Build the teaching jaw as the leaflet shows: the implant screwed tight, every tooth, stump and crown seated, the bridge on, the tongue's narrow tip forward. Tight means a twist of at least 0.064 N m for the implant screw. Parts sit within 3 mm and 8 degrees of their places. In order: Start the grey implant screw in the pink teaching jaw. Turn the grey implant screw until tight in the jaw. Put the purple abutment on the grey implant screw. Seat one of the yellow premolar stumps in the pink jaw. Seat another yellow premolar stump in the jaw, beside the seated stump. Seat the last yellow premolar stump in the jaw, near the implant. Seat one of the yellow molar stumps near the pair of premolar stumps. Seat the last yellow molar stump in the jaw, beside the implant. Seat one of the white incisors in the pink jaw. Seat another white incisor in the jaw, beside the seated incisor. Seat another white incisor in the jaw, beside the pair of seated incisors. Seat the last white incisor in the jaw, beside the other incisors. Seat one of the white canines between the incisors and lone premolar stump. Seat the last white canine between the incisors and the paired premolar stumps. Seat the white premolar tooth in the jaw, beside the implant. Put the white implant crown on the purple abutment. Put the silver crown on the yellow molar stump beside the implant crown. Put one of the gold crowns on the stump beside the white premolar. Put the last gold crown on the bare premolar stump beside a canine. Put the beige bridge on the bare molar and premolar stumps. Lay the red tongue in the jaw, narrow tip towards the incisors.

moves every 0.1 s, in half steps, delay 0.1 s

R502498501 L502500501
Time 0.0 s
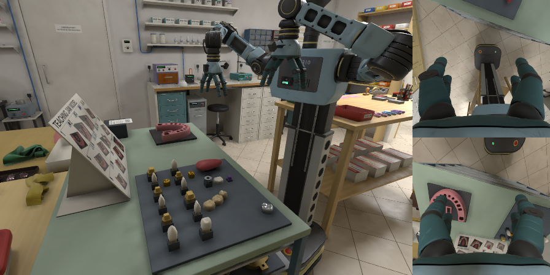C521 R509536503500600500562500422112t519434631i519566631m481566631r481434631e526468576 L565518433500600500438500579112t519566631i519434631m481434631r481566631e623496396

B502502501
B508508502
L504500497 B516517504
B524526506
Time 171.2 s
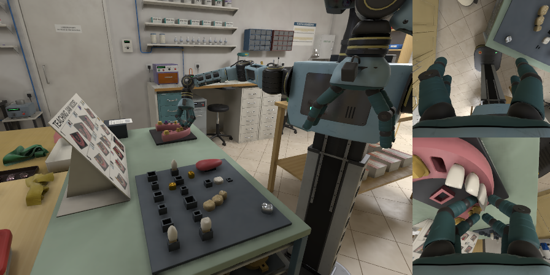C521 R473581515493590457598500482019t518485631i519520631m481510629r481488629e553515534 L570529349500600500431500572112t519566631i519434631m481434631r481566631e631507318

Rt500497500i500498500m500506502r500494502
R503490499t501500500m500504501r500496501
R503478499t500501500
R502464488t500501500
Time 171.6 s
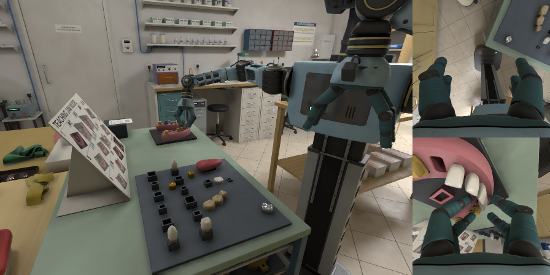C521 R473581515493590457598499482028t519478631i519522631m481519631r481480631e553515534 L570529349500600500431500572112t519566631i519434631m481434631r481566631e631507318

R503458465e506494501
R503460433500496500500e500498500
R503470403500492500500
R502480382500486500500
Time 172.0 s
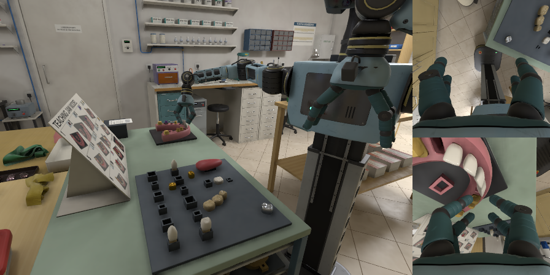C521 R473575510493590458598500482026t519479631i519521631m481521631r481479631e554514534 L570529349500600500431500572112t519566631i519434631m481434631r481566631e631507318

R503488371498480499500
R504494369498476499500
R505496368498472499500
R505498368497472501500
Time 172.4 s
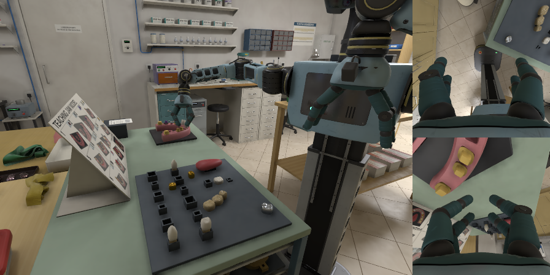C521 R474572487498590457600499494026t519479631i519521631m481521631r481479631e546513532 L570529349500600500431500572112t519566631i519434631m481434631r481566631e631507318

R505498368497472501500
R503498367499474502500
R503498367499474502500
R505498368499474502500
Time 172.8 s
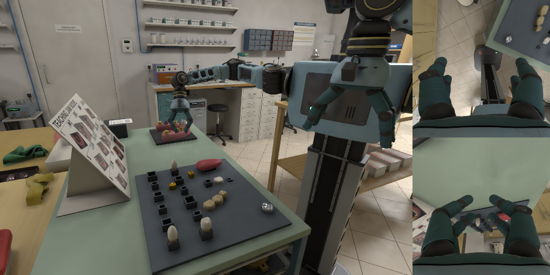C521 R474572467504590457600499509026t519479631i519521631m481521631r481479631e538514528 L570529349500600500431500572112t519566631i519434631m481434631r481566631e631507318

R505498368497474501500
R505498368497474501500
R505498368497474501500
R505500372499476502500
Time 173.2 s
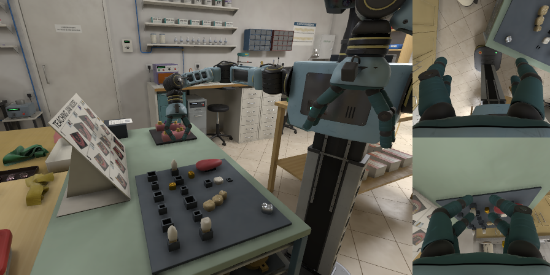C521 R474573442512590458597500526026t519479631i519521631m481521631r481479631e522518516 L570529349500600500431500572112t519566631i519434631m481434631r481566631e631507318

R503500380499480502500
R504502395499486502500
R504504411
R504508431499496502500
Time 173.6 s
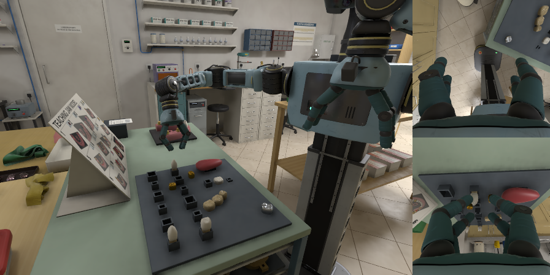C521 R474573422516590460593500537026t519479631i519521631m481521631r481479631e512521504 L570529349500600500431500572112t519566631i519434631m481434631r481566631e631507318

R502510451e477504462
R503510470e485500473
hold
hold
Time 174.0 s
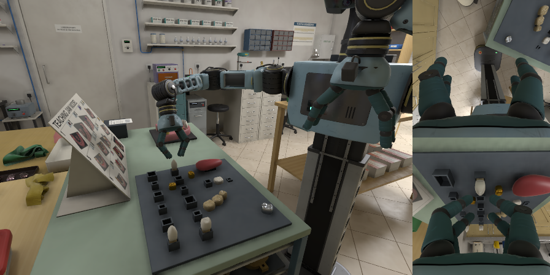C521 R474575414517590460592500538026t519479631i519521631m481521631r481479631e509522499 L570529349500600500431500572112t519566631i519434631m481434631r481566631e631507318

hold
hold
R502510501t500498500i500502500m500503500r500497500
R502522501
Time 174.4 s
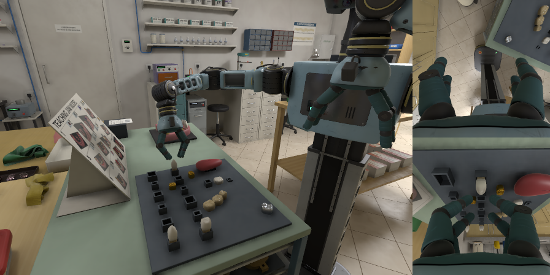C521 R474575414516590460593500538026t519479631i519521631m481521631r481479631e509522499 L570529349500600500431500572112t519566631i519434631m481434631r481566631e631507318

R502532501i500502500
R503534502
R504530500498500499500
R504524500
